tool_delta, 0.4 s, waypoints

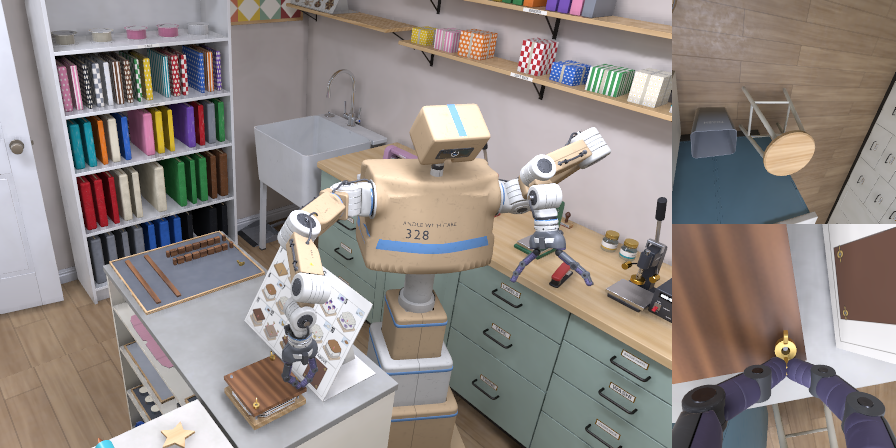R -36 1086 1127, 2 100 4, 91 -4 41, 0, tips 0 -5 146, 0 8 146. L 608 838 1264, 14 91 -40, 73 -36 -58, 126, tips 0 101 127, 0 -100 130. Base. Camera 2031, 3 48 88, 100 -5 0

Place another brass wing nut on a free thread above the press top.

R505490501497496606500t500516492i500476486 L500500500500500500500t500500499i500498499 B500500500
